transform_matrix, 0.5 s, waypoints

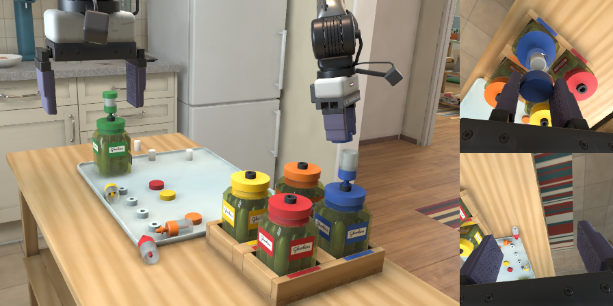R 518 10 1190, 0 0 -100, 0 -100 0, 94. L 441 488 1077, 17 10 -98, 49 -87 0, 38. Base. Camera 1127 -144 1330, -82 47 -32, 49 87 4
right matrix: 1.000 -0.001 0.001 0.518 -0.001 -1.000 -0.001 0.010 0.001 0.001 -1.000 1.190; gripper: 0.094
left matrix: 0.852 0.495 0.174 0.441 0.486 -0.869 0.095 0.488 0.198 0.003 -0.980 1.077; gripper: 0.038
base: 0.000 0.000 0.000

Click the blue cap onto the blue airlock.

right matrix: 1.000 -0.001 0.000 0.518 -0.001 -1.000 -0.001 0.010 0.000 0.001 -1.000 1.190
left matrix: 0.847 0.499 0.183 0.455 0.488 -0.867 0.102 0.495 0.209 0.002 -0.978 1.070; gripper: 0.029
